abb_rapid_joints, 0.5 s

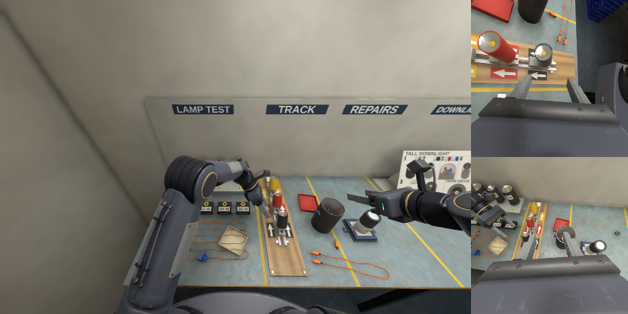R joints 8 -25 -21 116 12 44 124, 360 -383 382, 72 15 -67, 21 -98 0, 55. L joints -35 60 -19 75 42 68 96, 453 -135 162, -35 -55 -76, -93 7 37, 72. Torso joints 528. Base. Camera 58 -1 773, 78 0 -63, 0 -100 0
T_ROB_R: MoveAbsJ [7.8,-25.1,-21.0,116.0,11.6,44.3,123.9], vmax, fine, tool0;
T_ROB_R: g_MoveTo 54.7;
T_ROB_L: MoveAbsJ [-35.4,60.5,-19.2,74.9,42.3,67.6,95.8], vmax, fine, tool0;
T_ROB_L: g_MoveTo 72.4;
Set_torso [527.6];
Set_base [0.0,0.0,0.0];

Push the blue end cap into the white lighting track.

T_ROB_R: MoveAbsJ [7.7,-25.1,-21.1,116.1,11.6,44.1,123.7], vmax, fine, tool0;
T_ROB_L: MoveAbsJ [-37.0,48.9,-25.7,95.9,32.6,59.3,81.4], vmax, fine, tool0;
Set_torso [528.6];
Set_base [0.0,-0.1,0.0];
